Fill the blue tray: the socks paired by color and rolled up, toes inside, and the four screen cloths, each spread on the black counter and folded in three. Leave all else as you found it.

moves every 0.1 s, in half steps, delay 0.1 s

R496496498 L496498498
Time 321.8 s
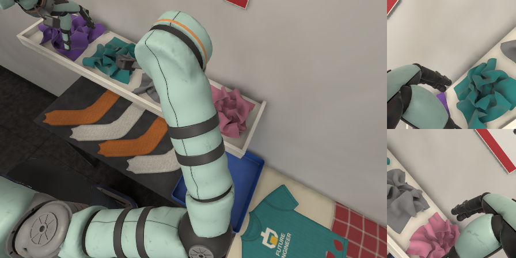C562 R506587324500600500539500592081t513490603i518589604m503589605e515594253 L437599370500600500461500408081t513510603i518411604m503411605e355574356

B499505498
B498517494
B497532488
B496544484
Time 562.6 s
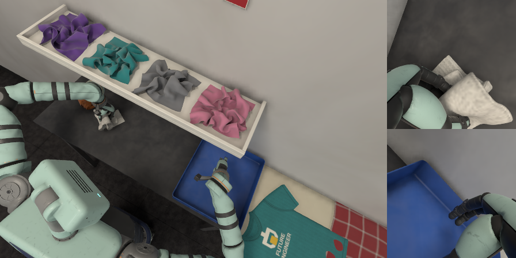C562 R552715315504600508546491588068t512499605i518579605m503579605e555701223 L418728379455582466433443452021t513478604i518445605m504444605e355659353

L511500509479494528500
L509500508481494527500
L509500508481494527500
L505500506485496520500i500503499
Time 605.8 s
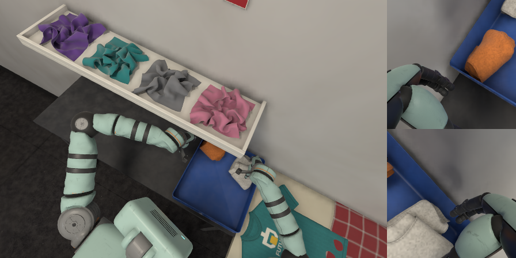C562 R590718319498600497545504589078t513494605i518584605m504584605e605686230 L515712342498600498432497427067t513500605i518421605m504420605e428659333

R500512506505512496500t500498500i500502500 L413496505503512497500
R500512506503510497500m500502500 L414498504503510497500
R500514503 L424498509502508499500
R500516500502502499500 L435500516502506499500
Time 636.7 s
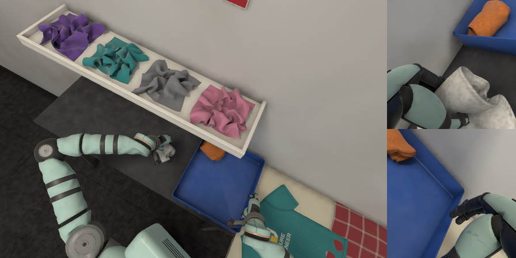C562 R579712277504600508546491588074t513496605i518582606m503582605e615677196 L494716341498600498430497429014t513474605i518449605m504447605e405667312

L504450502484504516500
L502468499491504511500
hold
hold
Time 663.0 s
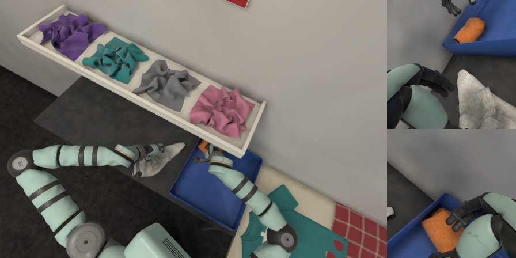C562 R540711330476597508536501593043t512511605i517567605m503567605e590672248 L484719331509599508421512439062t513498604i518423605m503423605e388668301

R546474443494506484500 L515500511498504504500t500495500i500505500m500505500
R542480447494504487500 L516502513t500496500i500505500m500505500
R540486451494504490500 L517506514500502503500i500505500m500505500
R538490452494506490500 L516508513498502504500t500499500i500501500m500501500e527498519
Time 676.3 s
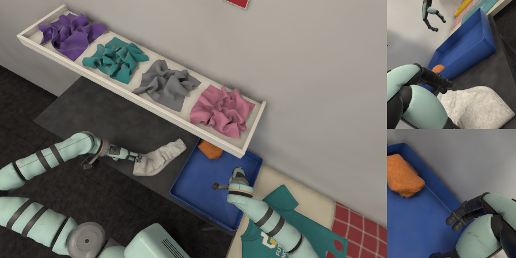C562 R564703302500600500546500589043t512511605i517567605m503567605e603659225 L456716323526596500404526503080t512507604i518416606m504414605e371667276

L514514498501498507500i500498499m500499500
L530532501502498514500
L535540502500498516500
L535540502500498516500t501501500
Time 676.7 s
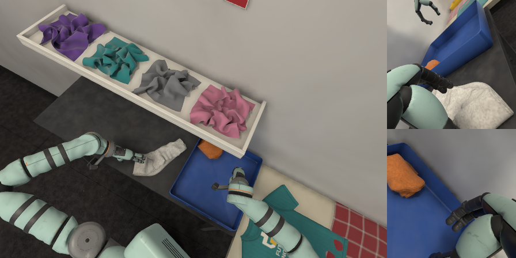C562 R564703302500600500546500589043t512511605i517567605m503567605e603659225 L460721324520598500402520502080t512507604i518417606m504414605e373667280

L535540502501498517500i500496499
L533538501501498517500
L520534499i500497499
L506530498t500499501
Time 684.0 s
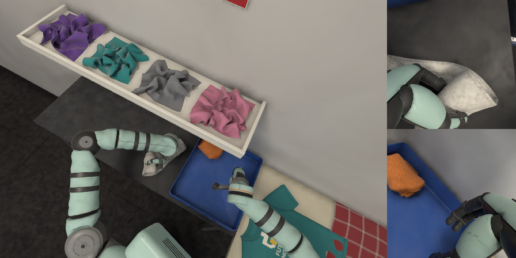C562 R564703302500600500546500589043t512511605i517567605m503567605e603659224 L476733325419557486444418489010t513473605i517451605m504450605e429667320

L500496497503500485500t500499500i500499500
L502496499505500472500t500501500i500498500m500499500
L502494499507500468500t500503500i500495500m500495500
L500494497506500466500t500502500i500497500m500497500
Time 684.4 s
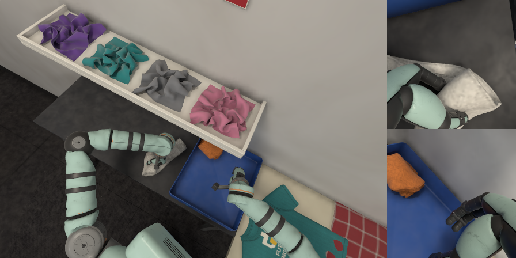C562 R564703302500600500546500589043t512511605i517567605m503567605e603659224 L477733325430571488431429487012t513474605i517449605m504449605e421668319

L502494499506500466500t500505500i500494500m500494500
L502496499506500466500t500502500i500498500m500498500
L503496497505500472500t500506500i500494500m500494500
L504496499503500479500t500502500i500499500m500498500
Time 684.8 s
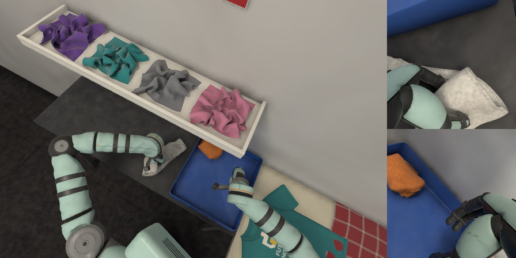C562 R564703302500600500546500589043t512511605i517567605m503567605e603659224 L478733325448585491417447484020t512477605i518444605m504444605e411670316

L506496500502500480500t500507500i500494500m500493500
L504496499502500480500t500502500i500499500m500499500
L504494499505500481500t500507500i500493500m500494500
L503496497505500481500m500495500
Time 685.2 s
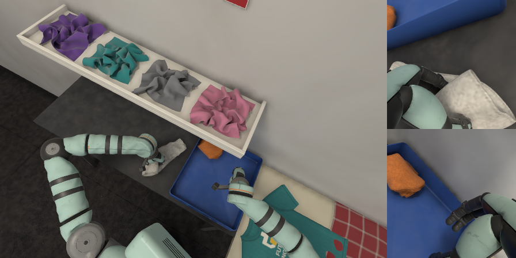C562 R564703302500600500546500589043t512511605i517567605m503567605e603659225 L480733325461592493410460483029t512482605i518440605m504440605e405672314

L500494497503500479500
L496490498505500478500m500498500
L495490497503500476500
L495490497503500479500t501502500i500498500m500499500
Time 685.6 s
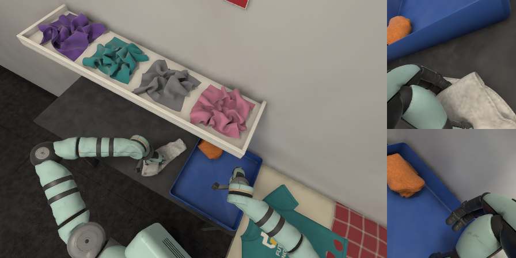C562 R564703302500600500546500589043t512511605i517567605m503567605e603659225 L480732325476597497405476482039t512486605i518435605m504435605e398672310

L490492498t501506500i500494500m500494500
L486494496498500501500t500502500i500498500m500498500
L485496494498500507500t500506500i500494500m500494500
L485496494500500506500t500502500i500498500m500498500
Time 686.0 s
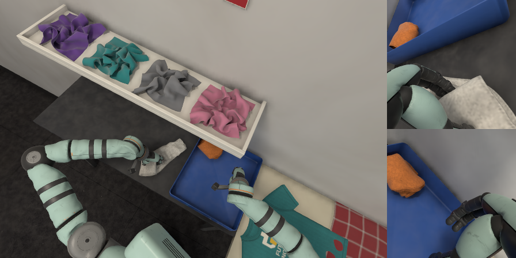C562 R564703302500600500546500589043t512511605i517567605m503567605e603659225 L478731325481598497403481482046t513490605i518431605m504431605e393672306

L486500496502500493500t500507500i500493500m500493500
L488506495503500479500t500502500i500498500m500498500
L488508495504500473500t500507500i500494500m500494500
L489508496505500472500t500503500i500498500m500497500
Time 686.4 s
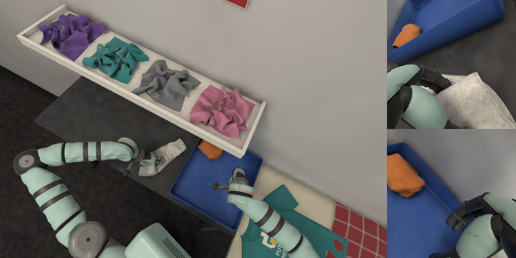C562 R564703302500600500546500589043t512511605i517567605m503567605e603659225 L475733324493600499402493482056t513495605i518426605m504426606e387672301

L492508496505500472500t500505500i500495500m500495500
L495508497505500472500t500502500i500498500m500498500
L497506497506500469500
L497506497505500472500
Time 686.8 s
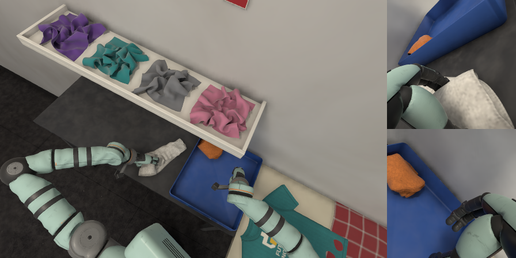C562 R564703302500600500546500589043t512511605i517567605m503567605e603659225 L475735324515599503403515482064t513499605i518422606m504422606e381671295

L499504498504500483500t500498500i500501500m500501500
Lt500494500i500504500m500502499
L500498497
Lt500495500m500502500
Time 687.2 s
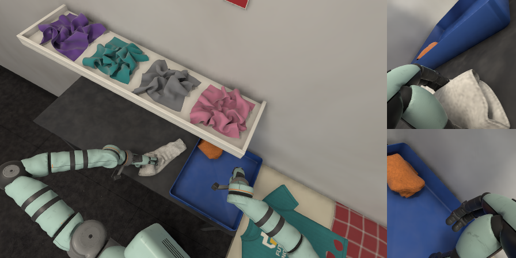C562 R564703302500600500546500589043t512511605i517567605m503567605e603659225 L475736324522597505404523483057t513495605i518426606m504424605e380671293

Li500502500m500503500
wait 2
Li500501500
hold
L502496499t500501500i500500499
L504496499
L504498499500500497500t500496500i500502500m500502500
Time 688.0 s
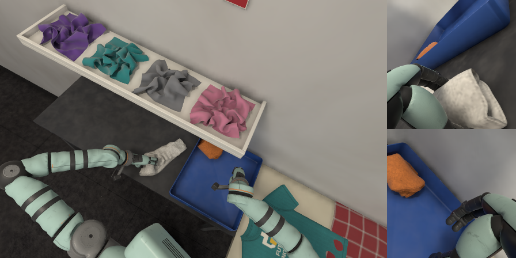C562 R564703302500600500546500589043t512511605i517567605m503567605e603659225 L475736324522597505404523483054t513493605i518427605m504427605e380671293

L503498497t500493499i500504500m500503500
Lt500493500
L503498497t500493499i500505500m500503500
L504498499t500494500i500505500m500504500
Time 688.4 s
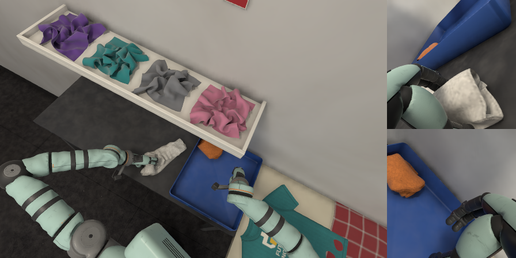C562 R564703302500600500546500589043t512511605i517567605m503567605e603659225 L476736324523597505404524483045t513488604i518431605m504429605e380672294

Lm500504500
L502496499t500495500i500504500m500505500
L503494497t500496500i500504500m500504500
Lt500496499i500504500m500504500
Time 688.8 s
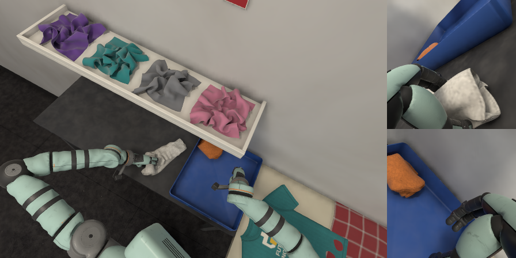C562 R564703302500600500546500589043t512511605i517567605m503567605e603659225 L476736324523597505404524483035t513483604i518436605m504434605e380672294

L503496497t500496499i500504500m500504500
L504496499t500496499i500504500m500504500
L504496499500500503500t500496500
L503496497i500503500m500503500
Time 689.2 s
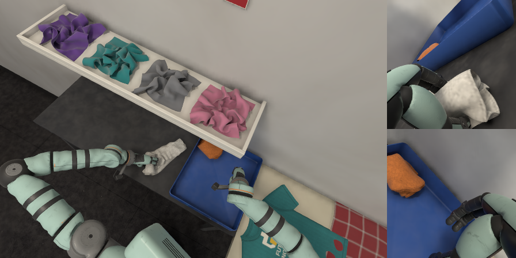C562 R564703302500600500546500589043t512511605i517567605m503567605e603659225 L477736325523597505404523482027t513479603i518440605m504439605e381672295

L503494497t500497500i500503500
Lt500496500m500503500
Lt500496499i500503499
Lt500496499i500503499m500503499
Lt500496499i500503499
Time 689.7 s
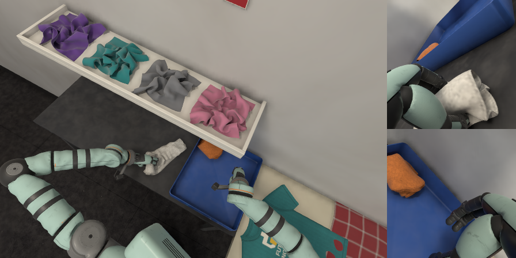C562 R564703302500600500546500589043t512511605i517567605m503567605e603659225 L477735325522597505404523482018t513474603i518444604m504443604e381672295

Lm500502500
hold
Li500502500
L502498496m500502500
Li500503500
Lt500497500
hold
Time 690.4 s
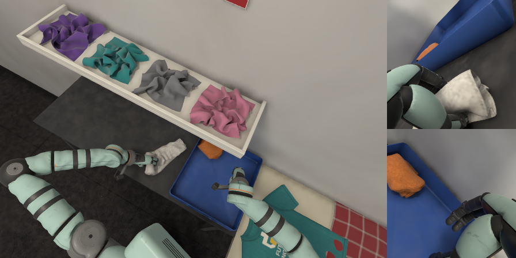C562 R564703302500600500546500589043t512511605i517567605m503567605e603659225 L477736324522597505404523482016t513474604i518446605m504445605e381672295

Lt500496499m500502499
Li500503499
L502494499498500504500
L503490500496498514500t500496499m500502500
L506486500495494522500
L506484500496492527500
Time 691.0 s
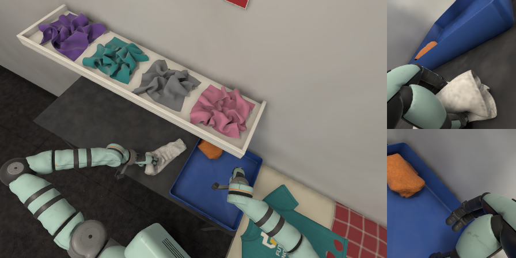C562 R564703302500600500546500589043t512511605i517567605m503567605e603659225 L478735325515599503403515481015t513473604i518446604m504446605e383672297

L504484502495494528500
L504484502495494528500
L506486500495492528500
L508488501492492528500e542494535
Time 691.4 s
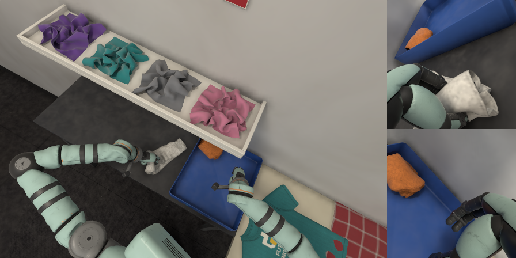C562 R564703302500600500546500589043t512511605i517567605m503567605e603659225 L478732325494600499403494476014t513473604i518446604m504446605e389672303

L511488501490492529500
L511488501492492531500
L511490501492492531500
L510490502492490528500
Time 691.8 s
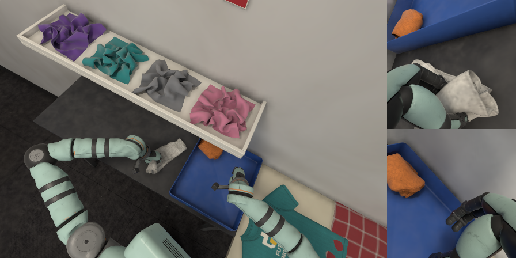C562 R564703302500600500546500589043t512511605i517567605m503567605e603659225 L479730326473596491409471471014t513473604i518447604m504446605e400671311

L510490502492490528500
L510490502492492531500
L510492502490492529500
L508496501491490526500
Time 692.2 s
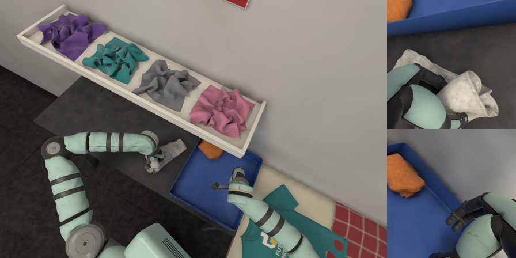C562 R564703302500600500546500589043t512511605i517567605m503567605e603659225 L481729326455588483418452468014t513473604i518447604m504446605e409669315

L508500501489490525500i500502500
L507502502488492523500
L507502502490492522500
L507502502491492523500
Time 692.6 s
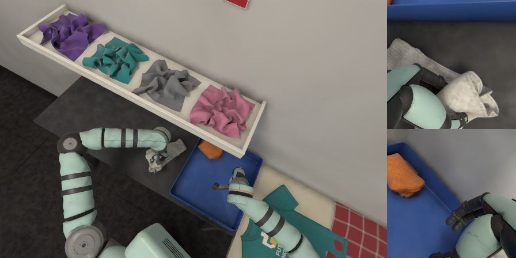C562 R564703302500600500546500589043t512511605i517567605m503567605e603659225 L482729327441576472431435468014t513473603i518447605m504446605e420668318

L507502502491492523500i500502500
L508502501488490523500
L507504502491492521500
L505506503496494511500t500496499
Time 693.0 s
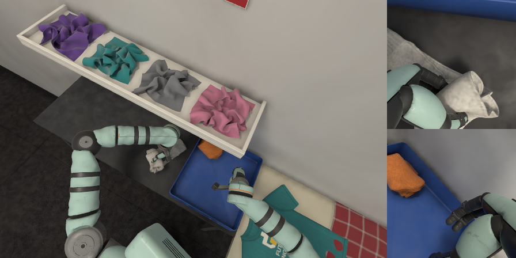C562 R564703302500600500546500589043t512511605i517567605m503567605e603659224 L483729327431561461447421470013t513473603i518447605m504446605e431667320

L505510503500494503500i500502499
L505512503502496499500
L505508503502496499500
Lm500502500
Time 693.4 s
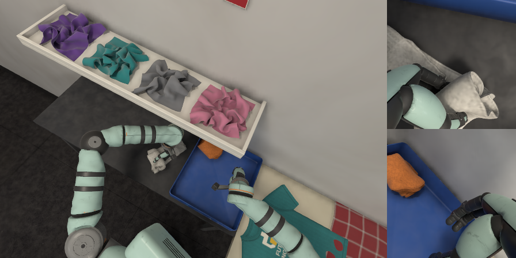C562 R564703302500600500546500589043t512511605i517567605m503567605e603659224 L485732329430557457452418469013t512472603i518448605m504446605e435669321

hold
L499498498
hold
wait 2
L502496499505500488500
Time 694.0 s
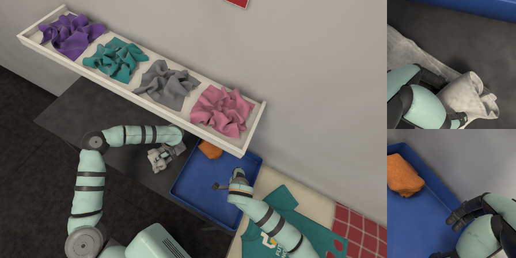C562 R564703302500600500546500589043t512511605i517567605m503567605e603659224 L485733329431558456452418468012t512472603i518448604m504447605e436669321

L503494500513500476500
L503494500518500472500t501498500i500501500m500500499
L503494500518500472500t500503501i500498501m500498500
L503494500517500473500t500506501i500495501m500496500
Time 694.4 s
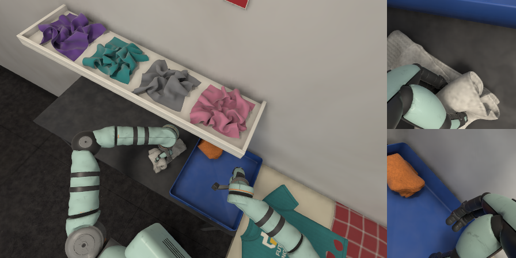C562 R564703302500600500546500589043t512511605i517567605m503567605e603659224 L487733329442573463439431461013t513472604i518447605m504447605e428669320

L503494500517500473500t500506501
L504494502515500477500t500509500i500494500m500494500
L507496502513500481500t500503500i500498500m500498500
L510496502511500483500t500505500i500495500m500495500
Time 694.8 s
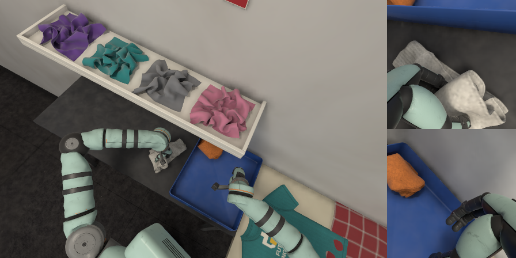C562 R564703302500600500546500589043t512511605i517567605m503567605e603659224 L488733330456586473428449454026t513480605i518442605m504442605e419670319

L509496505510500481500t500501500i500498500m500498500
L508496504512500480500t500505500i500494500m500494500
L507494502513500481500
L503492500513500481500t500504500
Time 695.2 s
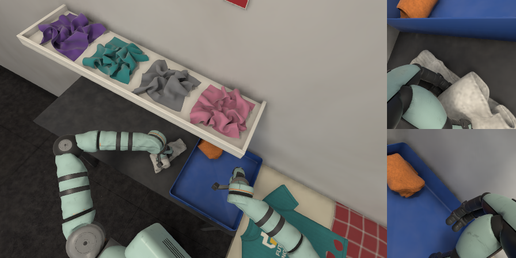C562 R564703302500600500546500589043t512511605i517567605m503567605e603659224 L491733332471594482421466449036t512484605i518436606m504436605e412672317

L499490498512500480500
L497490497512500480500
L496490495511500483500t500502500i500498500m500498500
L491492492505500493500t500507500i500493500m500493500
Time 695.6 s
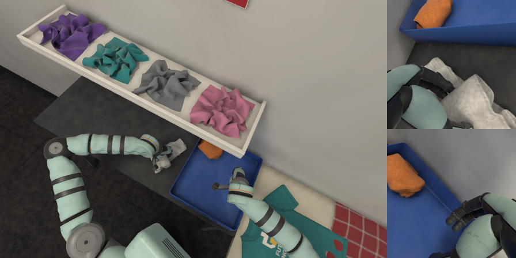C562 R564703302500600500546500589043t512511605i517567605m503567605e603659224 L491731332483598490417481447039t512486605i518435605m504435605e407672315

L487492490497500505500t500502500i500498500m500498500
L485492489493500511500t500506500i500494500m500494500
L484494487494500508500t500502500i500499500m500499500
L483500489503500495500t500508500i500493500m500493500
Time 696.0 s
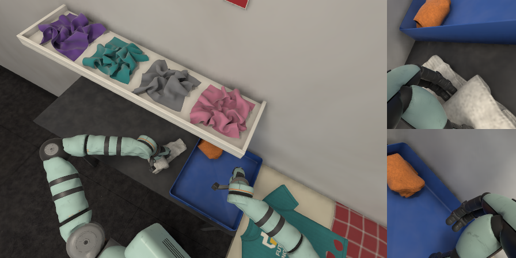C562 R564703302500600500546500589043t512511605i517567605m503567605e603659224 L488730330481597488418477448049t512491605i518430606m504430605e405672314

L483508489513500481500t501502500i500498500m500498500
L483510489515500474500t501507500i500493500m500493500
L485510489517500473500t500503500i500498500m500497500
L491510492517500473500t500508500i500492500m500492500
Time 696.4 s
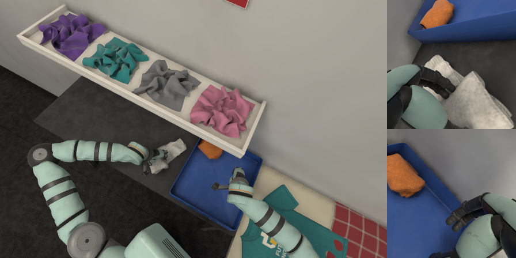C562 R564703302500600500546500589043t512511605i517567605m503567605e603659224 L485732329495600497416494446060t513496605i518424606m504424605e397673309

L496510495517500473500t500503500i500497500m500497500
L497510497518500475500t500506500i500495500m500495500
L496508495515502477500t500503500
L498504494508502485500
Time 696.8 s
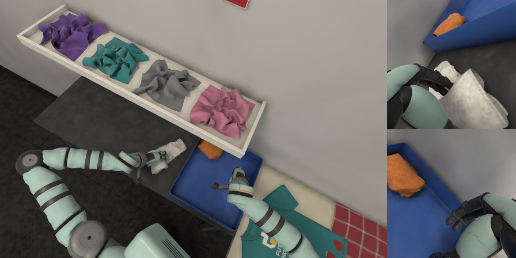C562 R564703302500600500546500589043t512511605i517567605m503567605e603659225 L485735328516598511417519447073t513504605i518418606m503418605e387675303

hold
hold
hold
hold
L500492500496500508500t500499500i499501500m500501500
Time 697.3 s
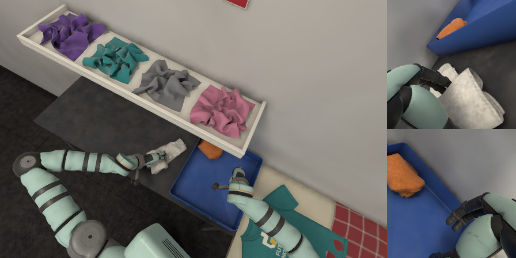C562 R564703302500600500546500589043t512511605i517567605m503567605e603659225 L485736328519598512418522448074t512504605i518417606m503418605e387675302

L503488500490500516500t500496501
L506486500487500519500t500493501i499504501m500503500
L506486500490500519500
L506490500492500515500
